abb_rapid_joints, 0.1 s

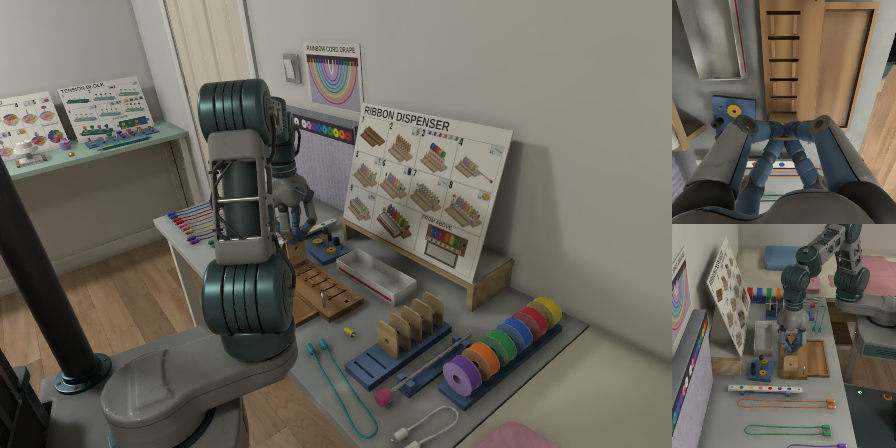R joints 1 -64 20 97 0 63 -83, 402 353 104, 0 0 -100, -84 54 0, 7, tips 0 -13 156, 13 0 157, 0 13 157, -13 0 157. Torso joints 497. Base. Camera 157 -544 605, 33 82 -46, 91 -41 -9
MoveAbsJ [0.7,-64.3,20.0,96.9,-0.1,62.9,-83.4], vmax, fine, tool0;
g_MoveTo 7.0;
Set_thumb [0.0,-13.3,156.3];
Set_index [13.0,0.0,156.6];
Set_middle [0.0,12.7,156.7];
Set_ring [-12.6,0.0,156.6];
Set_torso [497.4];
Set_base [0.0,0.0,0.0];

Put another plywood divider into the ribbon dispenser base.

MoveAbsJ [1.4,-64.1,20.2,97.4,-1.5,62.0,-83.0], vmax, fine, tool0;
g_MoveTo 0.0;
Set_thumb [0.0,-7.9,154.1];
Set_index [2.9,0.0,150.9];
Set_middle [0.0,2.3,151.2];
Set_ring [-2.9,0.0,151.6];
Set_base [0.2,0.0,0.0];
